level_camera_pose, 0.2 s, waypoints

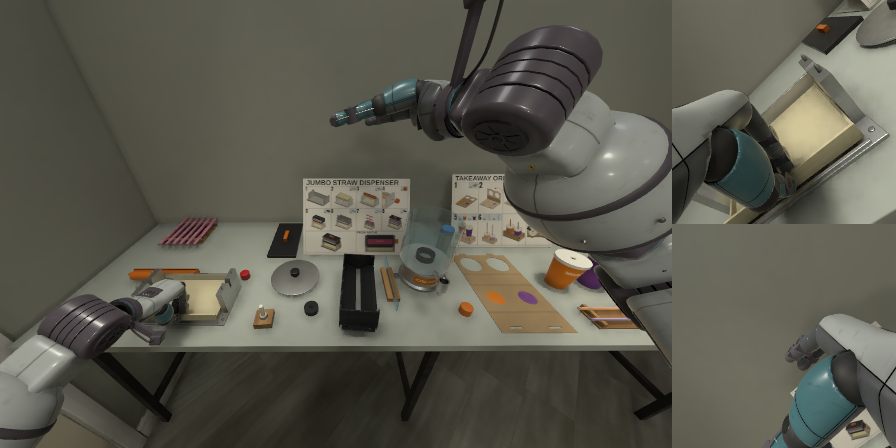R 41 53 453, -86 25 45, 47 3 88, 119, tips 21 -14 152, 30 130 154, 6 130 155. L -439 546 392, -18 96 22, -4 22 -98, 0, tips 21 -49 152, 28 -66 154, 6 -67 154. Base. Camera 588, 0 54 84, 100 0 0
R510513363414525545547503588119t500500500i500500500m500500500 L390636348482596522496522402000t500500500i500500500m500500500 B500500500

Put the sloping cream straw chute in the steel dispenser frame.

L390638348482596522496522402000t505466484i501523489m501511494
